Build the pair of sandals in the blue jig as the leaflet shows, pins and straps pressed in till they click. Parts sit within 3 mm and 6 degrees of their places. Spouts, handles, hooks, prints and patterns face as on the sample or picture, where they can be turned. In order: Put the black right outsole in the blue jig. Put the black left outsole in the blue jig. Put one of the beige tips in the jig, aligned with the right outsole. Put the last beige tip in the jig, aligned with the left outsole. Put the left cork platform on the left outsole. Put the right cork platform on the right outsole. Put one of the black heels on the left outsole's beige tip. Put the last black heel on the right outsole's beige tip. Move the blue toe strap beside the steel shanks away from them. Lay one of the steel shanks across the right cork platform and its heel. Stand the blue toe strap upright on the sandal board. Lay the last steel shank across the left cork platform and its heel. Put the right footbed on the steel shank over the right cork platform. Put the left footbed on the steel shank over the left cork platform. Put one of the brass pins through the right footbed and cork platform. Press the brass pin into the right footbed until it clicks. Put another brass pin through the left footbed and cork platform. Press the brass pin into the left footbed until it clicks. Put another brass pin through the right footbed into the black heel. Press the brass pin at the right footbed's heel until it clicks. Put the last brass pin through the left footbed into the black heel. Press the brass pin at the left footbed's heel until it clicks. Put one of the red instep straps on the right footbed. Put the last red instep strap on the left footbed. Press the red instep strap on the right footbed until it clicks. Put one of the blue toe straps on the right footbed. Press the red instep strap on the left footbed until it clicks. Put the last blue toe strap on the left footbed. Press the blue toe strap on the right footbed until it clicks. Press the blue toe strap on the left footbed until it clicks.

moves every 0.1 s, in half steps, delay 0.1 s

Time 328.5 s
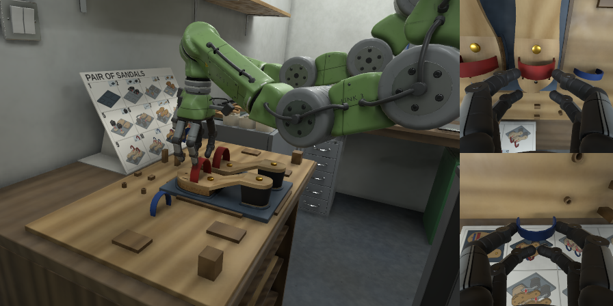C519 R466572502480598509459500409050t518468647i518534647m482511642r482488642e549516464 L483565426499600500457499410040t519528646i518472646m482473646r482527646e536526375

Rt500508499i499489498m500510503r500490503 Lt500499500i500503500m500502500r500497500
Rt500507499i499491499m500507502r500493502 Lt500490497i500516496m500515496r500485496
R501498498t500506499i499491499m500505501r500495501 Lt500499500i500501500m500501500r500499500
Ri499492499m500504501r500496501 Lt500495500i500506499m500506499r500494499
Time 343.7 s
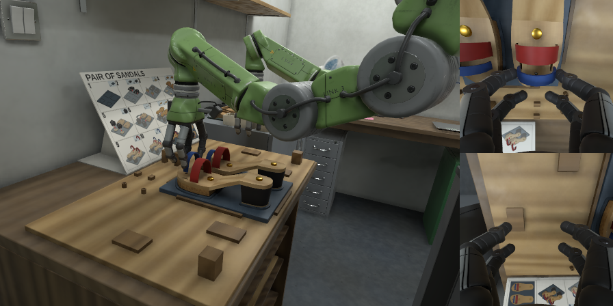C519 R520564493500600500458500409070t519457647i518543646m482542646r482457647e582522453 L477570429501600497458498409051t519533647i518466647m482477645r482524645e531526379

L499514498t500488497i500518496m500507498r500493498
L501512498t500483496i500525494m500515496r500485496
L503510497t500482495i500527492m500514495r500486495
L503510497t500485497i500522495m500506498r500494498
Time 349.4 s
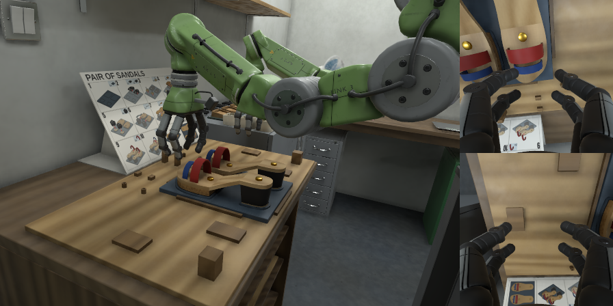C519 R520564493500600500458499409070t519457647i518543646m482542646r482457647e582522453 L475558422500600501433500426062t519539647i518461647m482463647r482538647e532521375

L484476421498592501500r500505500
L484490419498594499500
L484498419498596501500
L482500422498596501500
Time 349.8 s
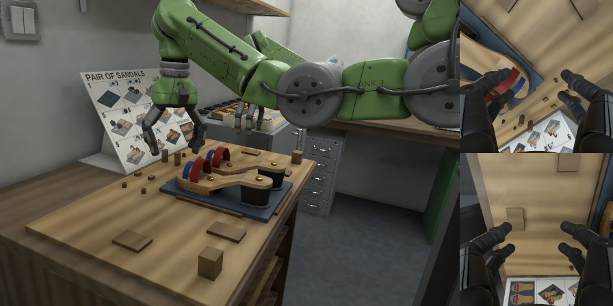C519 R520564493500600500458499409070t519457647i518543646m482542646r482457647e582522453 L472555408500600500403500476070t519542646i518457646m482457647r482543647e533516369

L484502428498588501500
L487508439500574500500
Re498502501 L494514456500554500500e509488481
L497516474498530501500e506498490
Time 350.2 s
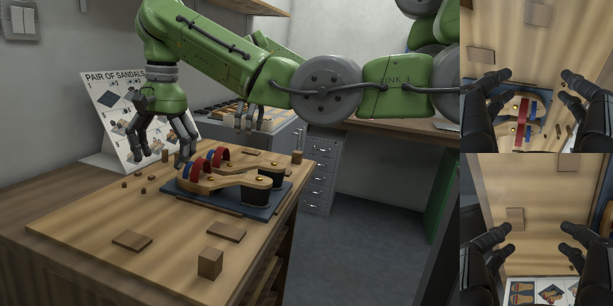C519 R520564493500600500458500409070t519457647i518543646m482542646r482457647e582522453 L469557393500600501407500538070t519543646i518457646m482457647r482543647e537513361

L499512490499512502500
L501508498
L502500499500500500500
hold
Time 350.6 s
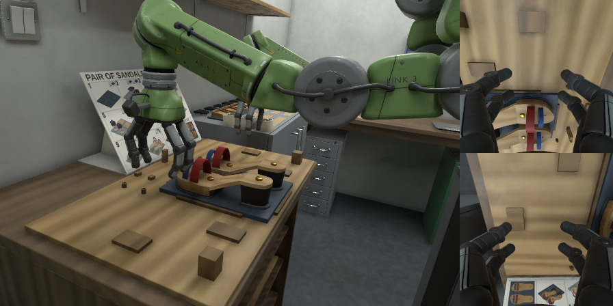C519 R520564493500600500458500409070t519457647i518543646m482542646r482457647e582523453 L468559392500600500410500543070t519543646i518457646m482457647r482543647e537514360

hold
hold
hold
hold
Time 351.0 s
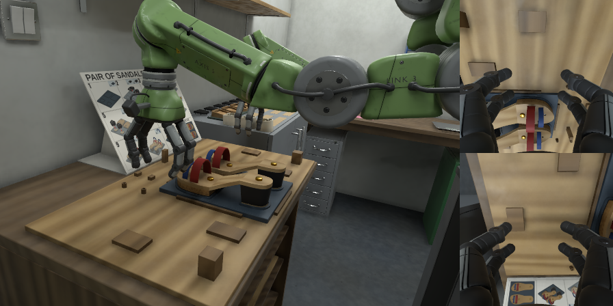C519 R520564493500600500458500409070t519457647i518543646m482542646r482457647e582523453 L468559391500600500410500543070t519543646i518457646m482457647r482543647e537514360

hold
hold
hold
hold
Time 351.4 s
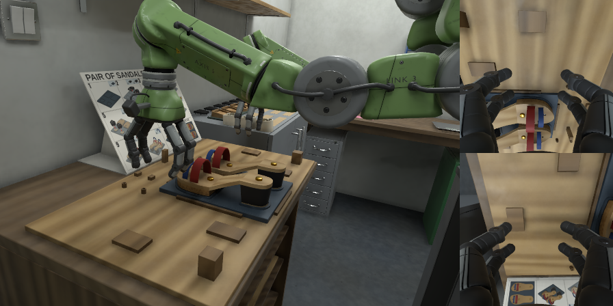C519 R520564493500600500458500409070t519457647i518543646m482542646r482457647e582523453 L468559392500600500410500543070t519543646i518457646m482457647r482543647e537514360

done
